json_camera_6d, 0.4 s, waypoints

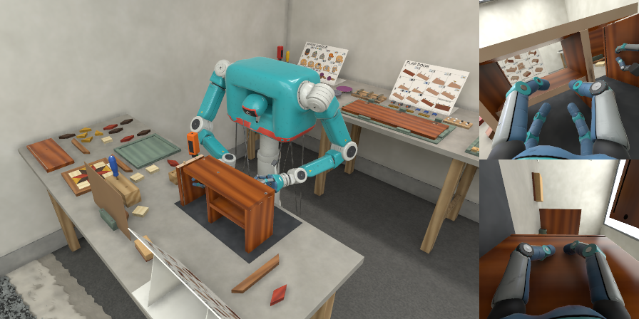R -208 92 1506, -73 36 -59, -48 -87 7, 22, tips 0 -17 121, 18 0 122, 0 18 121, -18 0 121. L 64 123 1410, -87 24 -42, -42 -80 42, 44, tips 0 29 123, 28 0 123, 0 -28 123, -29 0 124. Base. Camera 967, -2 -85 -52
{"right": {"position": [-0.208, 0.092, 1.506], "rotation": [0.487, -0.331, -0.808, -0.483, -0.873, 0.066], "gripper": 0.022, "thumb": [0.000, -0.017, 0.121], "index": [0.018, 0.000, 0.122], "middle": [0.000, 0.018, 0.121], "ring": [-0.018, 0.000, 0.121]}, "left": {"position": [0.064, 0.123, 1.410], "rotation": [0.236, -0.547, -0.803, -0.425, -0.801, 0.421], "gripper": 0.044, "thumb": [0.000, 0.029, 0.123], "index": [0.028, 0.000, 0.123], "middle": [0.000, -0.028, 0.123], "ring": [-0.029, 0.000, 0.124]}, "base": [0.000, 0.000, 0.000]}

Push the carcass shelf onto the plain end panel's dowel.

{"right": {"position": [-0.208, 0.092, 1.506], "rotation": [0.486, -0.331, -0.809, -0.486, -0.871, 0.064], "gripper": 0.007, "thumb": [0.000, 0.008, 0.104], "index": [-0.023, 0.001, 0.082], "middle": [0.000, -0.022, 0.082], "ring": [0.021, 0.001, 0.083]}, "left": {"position": [0.034, 0.148, 1.402], "rotation": [0.377, -0.304, -0.875, -0.396, -0.907, 0.144], "gripper": 0.044, "thumb": [0.000, 0.029, 0.123], "index": [0.029, 0.000, 0.123], "middle": [0.000, -0.028, 0.123], "ring": [-0.029, 0.000, 0.124]}, "base": [0.000, 0.000, 0.000]}
